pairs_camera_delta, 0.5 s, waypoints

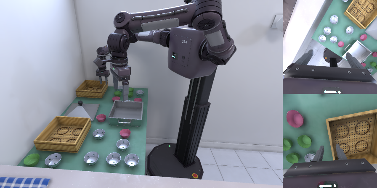R -343 -101 1424, -3 88 48, -99 -9 11, 40. L -93 -11 687, -3 88 47, -46 -43 78, 110. Base. Camera 715, 3 -88 -47

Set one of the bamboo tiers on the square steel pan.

R: position x=-4 y=-7 z=+24 rotation rx=+0.3 ry=-4.0 rz=-2.1 | L: position x=+0 y=+1 z=+0 | base forward=+0 left=+0 turn_left=+0.0
